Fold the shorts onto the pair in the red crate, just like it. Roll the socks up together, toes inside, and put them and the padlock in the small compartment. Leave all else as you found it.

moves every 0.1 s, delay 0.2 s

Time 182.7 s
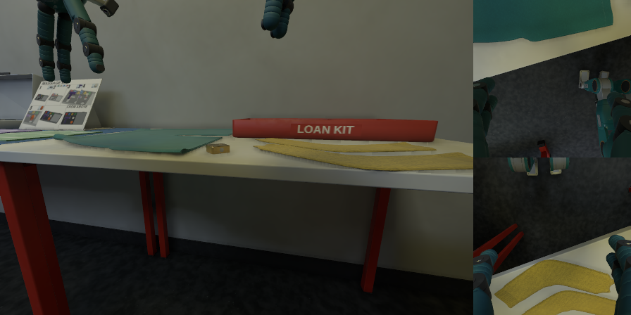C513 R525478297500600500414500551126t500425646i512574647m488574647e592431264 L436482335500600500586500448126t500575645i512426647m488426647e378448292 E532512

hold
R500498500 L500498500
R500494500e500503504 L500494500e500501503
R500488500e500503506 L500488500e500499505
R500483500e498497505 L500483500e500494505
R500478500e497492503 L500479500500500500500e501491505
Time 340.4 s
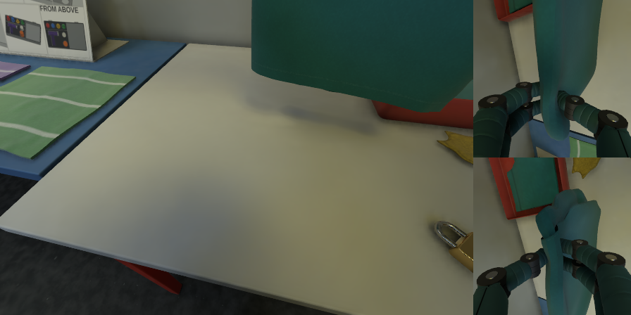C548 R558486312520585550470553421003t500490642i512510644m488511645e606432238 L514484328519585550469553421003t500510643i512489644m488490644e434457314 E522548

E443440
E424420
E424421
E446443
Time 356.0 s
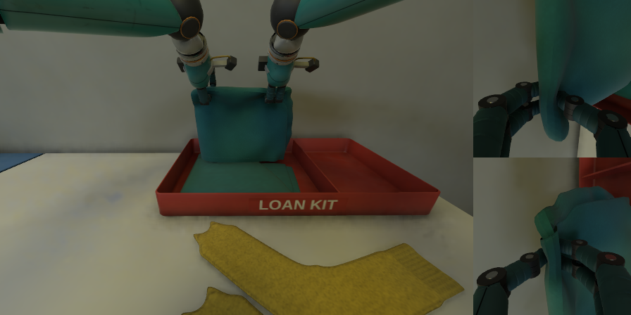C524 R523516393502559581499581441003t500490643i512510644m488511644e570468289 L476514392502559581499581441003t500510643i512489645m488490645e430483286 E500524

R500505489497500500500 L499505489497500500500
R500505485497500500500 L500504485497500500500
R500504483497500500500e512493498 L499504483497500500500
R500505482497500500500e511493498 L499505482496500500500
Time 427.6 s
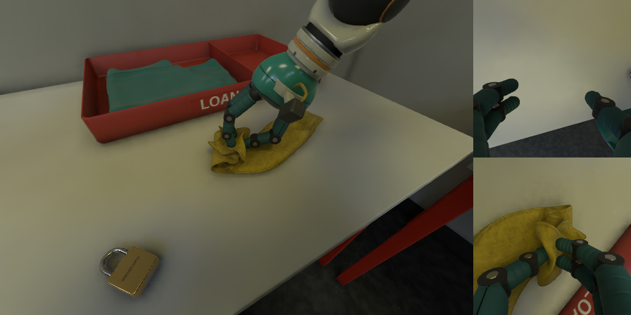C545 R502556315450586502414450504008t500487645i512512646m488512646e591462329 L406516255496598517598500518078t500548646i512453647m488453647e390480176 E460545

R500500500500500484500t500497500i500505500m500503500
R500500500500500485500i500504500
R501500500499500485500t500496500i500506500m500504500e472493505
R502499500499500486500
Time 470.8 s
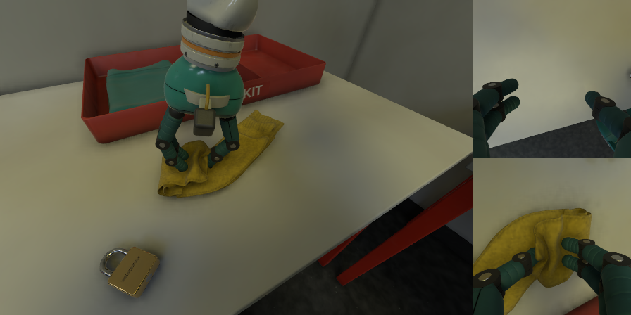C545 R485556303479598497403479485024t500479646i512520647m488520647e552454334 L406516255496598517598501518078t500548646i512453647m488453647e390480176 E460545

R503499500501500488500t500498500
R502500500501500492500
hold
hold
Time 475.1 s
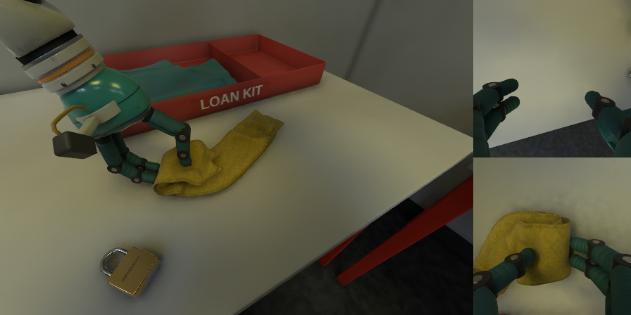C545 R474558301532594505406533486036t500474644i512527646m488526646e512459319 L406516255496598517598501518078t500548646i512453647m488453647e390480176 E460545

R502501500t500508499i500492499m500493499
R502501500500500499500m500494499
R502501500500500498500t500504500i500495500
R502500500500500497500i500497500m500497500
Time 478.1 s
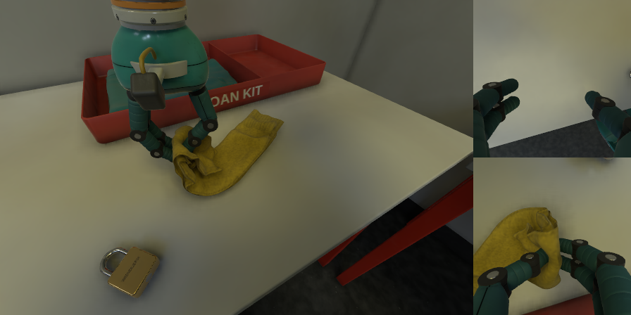C545 R481548302492600498402492479003t500491643i512511645m488510645e541447330 L406516255496598517598500518078t500548646i512453647m488453647e390480176 E460545

R512498502496496514500
R513500502496495513500
R514502502496493512500e536503499
R515503503495493512500e534502497
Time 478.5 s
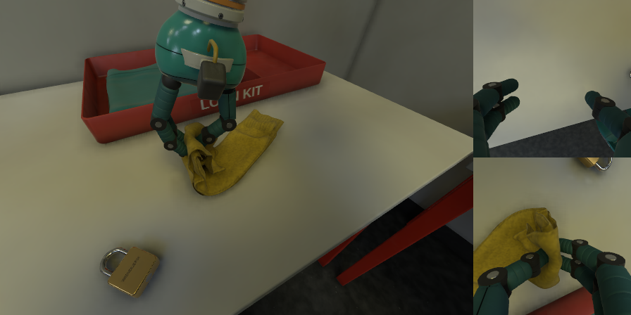C545 R485546302472596492408471475003t500491643i512511645m488510645e558448333 L406516255496598517598500518078t500548646i512453647m488453647e390480175 E460545

R517504504495493512500
R518506505495492512500
R517506506496493511500e528504494
R515506508496494510500e526510494
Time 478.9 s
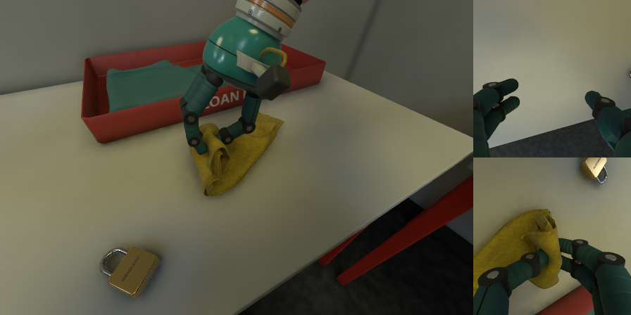C545 R492547303456588482418452469003t500491643i512511645m488510645e574450332 L406516255496598517598500518078t500548646i512453647m488453647e390480176 E460545

R513507507496493508500e527517494
R512508507497493507500e527522494
R512507507497494506500e525523493
R510507506498495505500
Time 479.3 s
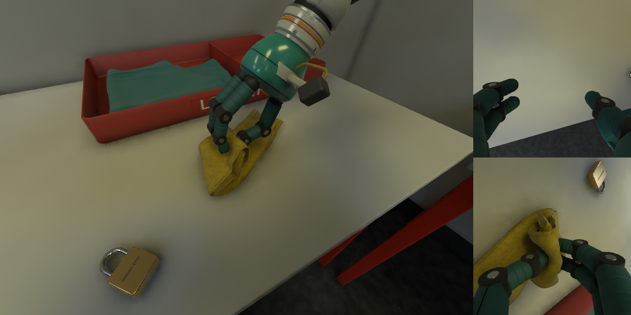C545 R498550306446579472429439465003t500491643i512511645m488510645e586454330 L406516255496598517598500518078t500548646i512453647m488453647e390480176 E460545

R507504505499496505500
R504503503
hold
R500500500
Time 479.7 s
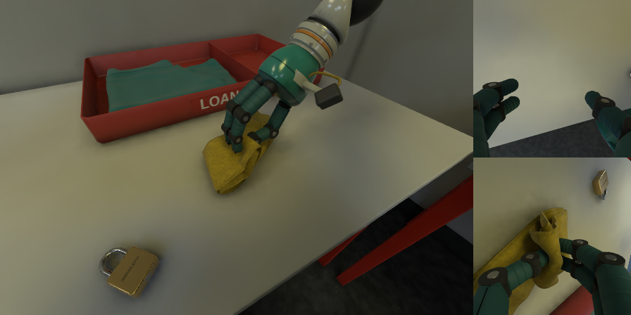C545 R502552309442574465437432462002t500491643i512511645m488510645e594462327 L406516255496598517598501518078t500548646i512453647m488453647e390479176 E460545

hold
hold
R498500498
R495500497
R492501496
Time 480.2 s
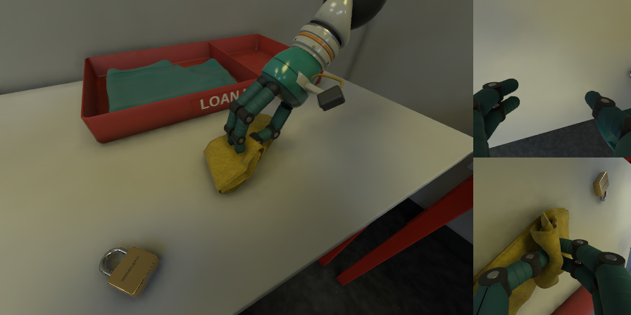C545 R503552309442573465437432462002t500491643i512511645m488510645e595462327 L406516255496598517598501518078t500548646i512453647m488453647e390480176 E460545

R490501494
R489502493
R487502493
R488502493
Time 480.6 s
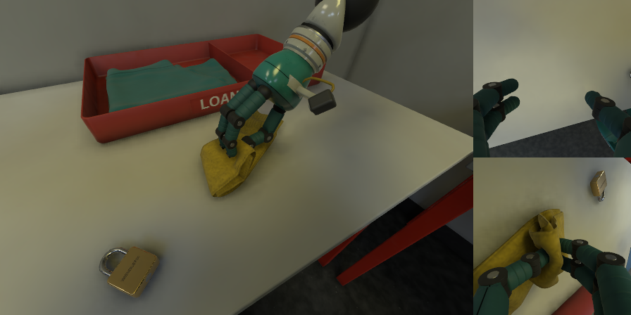C545 R499553307442573465437432462002t500491643i512511645m488510645e592463328 L406516255496598517598501518078t500548646i512453647m488453647e390480176 E460545

R490502493
R492503495
R494502497
R497501499
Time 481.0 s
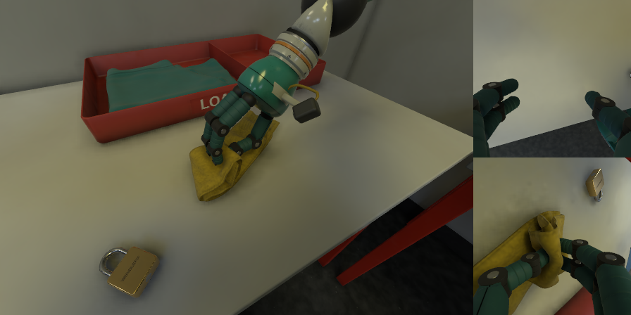C545 R494554304442573465437432462002t500491643i512511645m488510645e587463330 L406516255496598517598501518078t500548646i512453647m488453647e390480176 E460545

hold
hold
R500500499502500495500
R500499499505500491500e470470506
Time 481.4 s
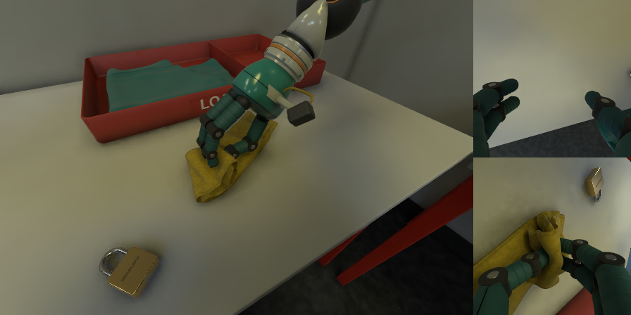C545 R493554303442573465437432462002t500491643i512511645m488510645e585464331 L406516255496598517598501518078t500548646i512453647m488453647e390480176 E460545

R499498500507500489500t500510496e466467505
R500499501507500489500t500508497i500492497m500492497
R501500500506500488500t500507498i500493498m500493498e480487502
R501499501506500489500t500506498i500494498m500494498e487495501
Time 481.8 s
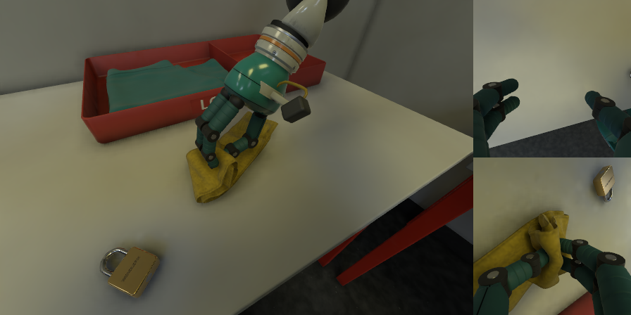C545 R493554303452583471430444457003t500491643i512511645m488510645e575454333 L406516255496598517598501518078t500548646i512453647m488453647e390480176 E460545

R501499502507500489500t500503499i500496499m500496499
R500499501507500489500t500497501i500501500m500501500
R500499500507500489500t500494502i500504501m500505501
R501499500506500489500t500492502i500505501m500506501
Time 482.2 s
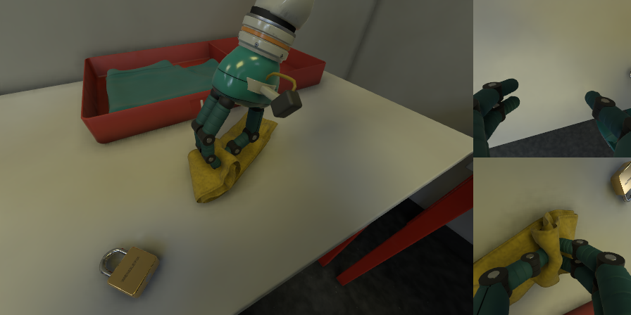C545 R494554304466592479422461452004t500490644i512512646m488511646e568450333 L406516255496598517598501518078t500548646i512453647m488453647e390480176 E460545

R502499501506500489500t500492501i500506500m500507500
R502499502507501489500t500495500i500504500
R502500502506500490500t500497500i500504500m500504500
R502501501505500491500t500497500i500504500m500504500
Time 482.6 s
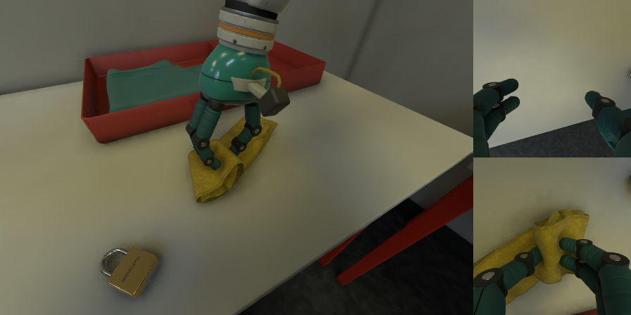C545 R495554304482598489417479449019t500481646i512517646m488517647e559447333 L406516255496598517598501518078t500548646i512453647m488453647e390480176 E460545

R503501501505500492500t500497500m500504500
R503500501505500493500t500496500i500503500
R503500502504500493500t500496500i500503500m500504500
R503500502503500494500i500503500
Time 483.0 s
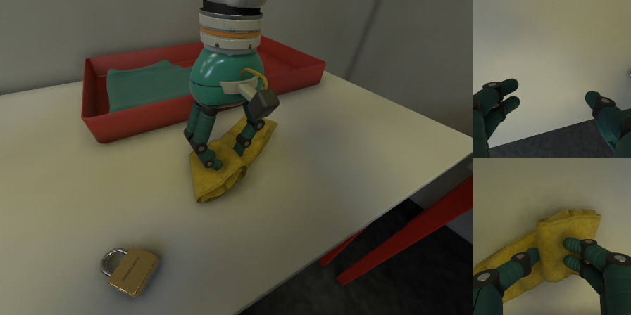C545 R497554305495600497415494448027t500478646i512521646m488521647e550445332 L406516255496598517598501518078t500548646i512453647m488453647e390480176 E460545

R501501501502500497500m500502500
hold
R501500500
hold
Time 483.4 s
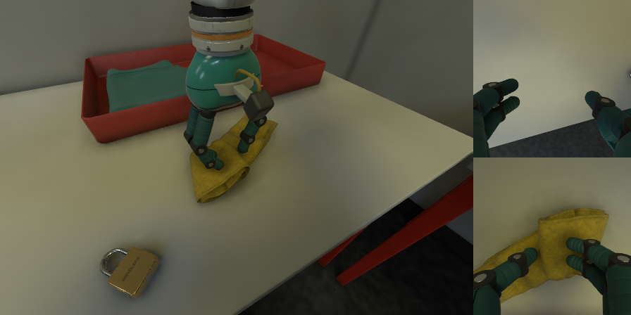C545 R497554306501600501415502448033t500474646i512524647m488524647e546445331 L406516255496598517598501518078t500548646i512453647m488453647e390480176 E460545

R500500500
Rm500501500
R499497500501500498500t500498500i500502500m500502500
R498493501502500496500t500499500i500501500
R496490499502500496500t500496500i500504500m500504500
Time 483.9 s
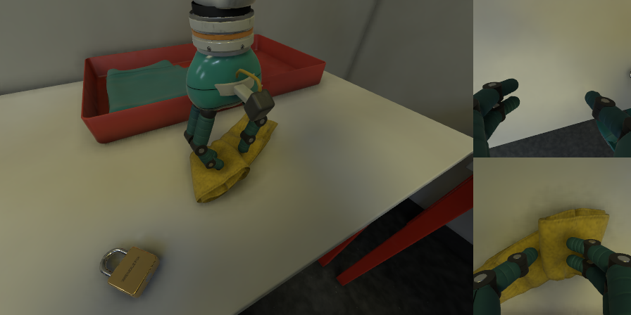C545 R498554306501600501415502448033t500474646i512525647m488525647e546445331 L406516255496598517598501518078t500548646i512453647m488453647e390480176 E460545

R494491497502500497500t500499500i500501500m500501500
R493493496502500498500t500496500i500504500m500504500
R491494495501500498500t500499500i500501500m500501500
R489497494t500497500i500504500m500503500
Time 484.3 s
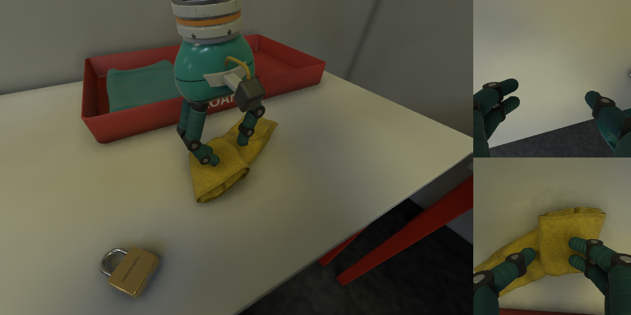C545 R496550306506600504415508448039t500471646i512527647m488528647e542442330 L406516255496598517598501518078t500548646i512453647m488453647e390480176 E460545

R489500493501500499500t500499500i500501500m500501500
R490503493501500497500t500497500i500503500m500503500
R489505494502500496500t500499500i500501500m500501500
R491507495503500495500t500498500i500502500m500502500
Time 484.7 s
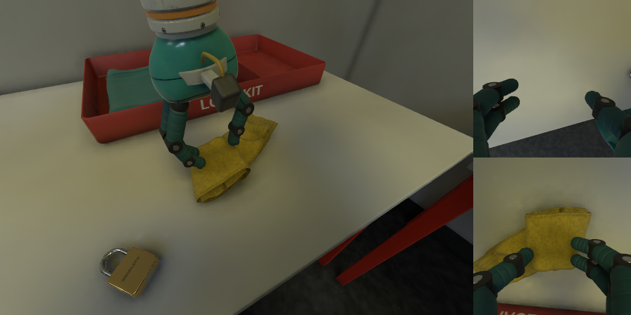C545 R492549303509599506415510448044t500469646i512530647m488530647e536442328 L406516255496598517598501518078t500548646i512453647m488453647e390480176 E460545

R493509496503500495500
R494511497502500497500e481506493
R497512498501500498500
R499512499t500499500i500501500m500501500
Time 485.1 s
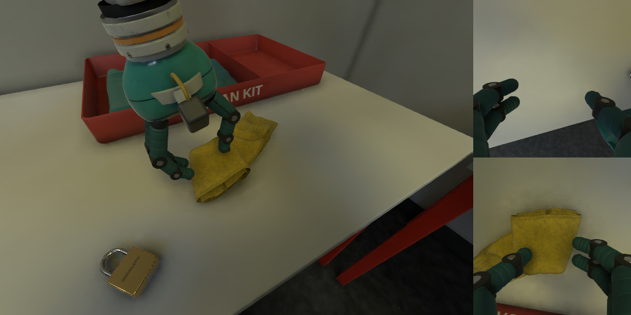C545 R488552301516598510416518449047t500467646i512532647m488532647e527445325 L406516255496598517598501518078t500548646i512453647m488453647e390480176 E460545

R499513500500500501500
R499509500
R500504500
hold
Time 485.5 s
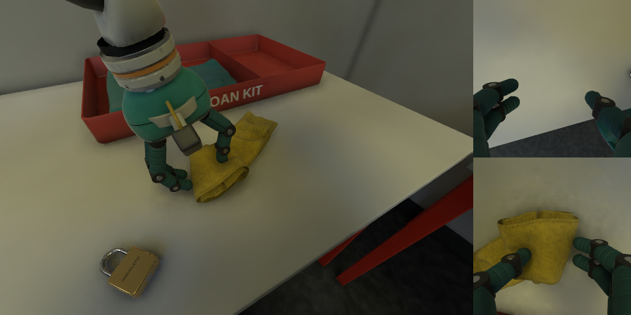C545 R487557300517598510416520449049t500466646i512532647m488532647e523448324 L406516255496598517598501518078t500548646i512453647m488453647e390480176 E460545

hold
hold
R501500500500500499500t500501500i500499500m500499500
R502500501501500499500t500505499i500497500m500497500
R502500501501500499500t500504500
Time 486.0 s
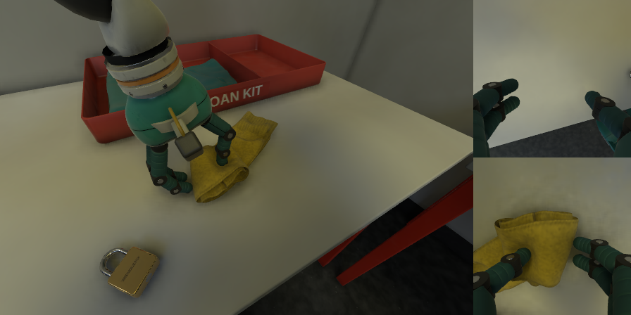C545 R487558300517598511416520449049t500466646i512533647m488533647e523449324 L406516255496598517598501518078t500548646i512453647m488453647e390480176 E460545

R502501501501500498500t500505499i500496499m500497499
R502501502501500498500t500511497i500492498m500492498
R502500502501500498500t500516495i500487497m500487497
R502500502501500498500t500515496i500488498m500488498
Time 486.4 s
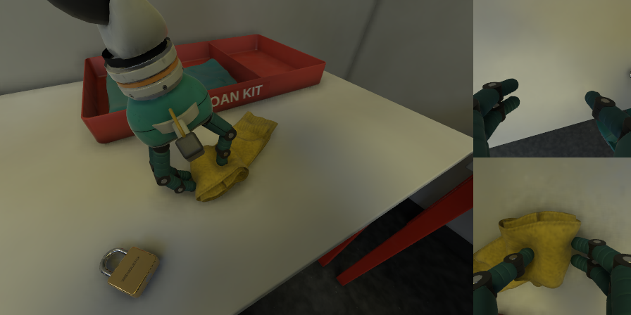C545 R488558301519597512417523449041t500471645i512529646m488529646e522449324 L406516255496598517598501518078t500548646i512453647m488453647e390480176 E460545

R502500501502500498500t500511497i500490498m500490498
R502501501502500497500t500508499i500492499m500492499
R502500501502500497500t500508499i500492499m500493499
R502500501502500497500i500493499m500493499
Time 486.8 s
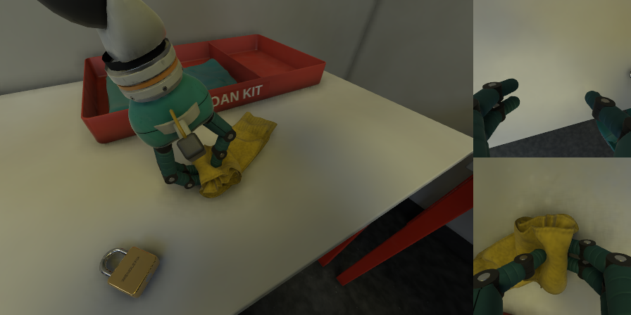C545 R489558301522596514418527450014t500486641i512517644m488517644e521449323 L406516255496598517598501518078t500548646i512453647m488453647e390480176 E460545

R502500501501500497500t500508498i500493499m500493499
R502500502501500497500t500509497i500492498m500492498
R502500501502500498500i500492498
R502500501502500497500t500510497i500491498m500492498
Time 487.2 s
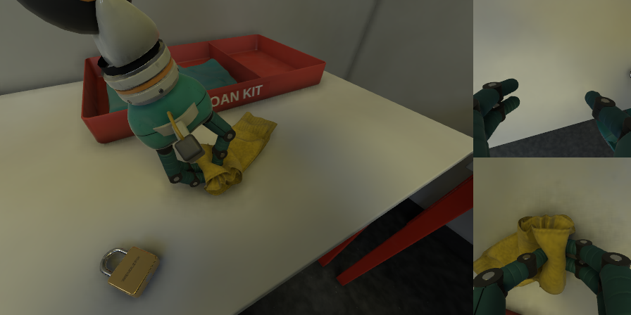C545 R490558302527595516419531450010t500488643i512514645m488514644e519449322 L406516255496598517598501518078t500548646i512453647m488453647e390480176 E460545

R502500501502500497500
R501500501t500510496i500491497m500491497
R501499501t500511495i500490497m500490497
hold
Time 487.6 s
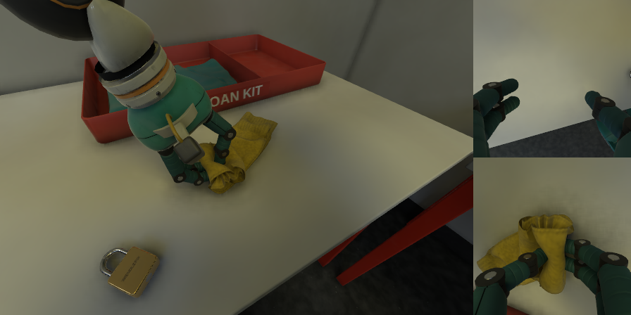C545 R491558302530593519420536451009t500488644i512513645m488513645e517450321 L406516255496598517598501518078t500548646i512453647m488453647e390480176 E460545

hold
Rt500512495
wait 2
R501499500499500502500
R501498500497499504500
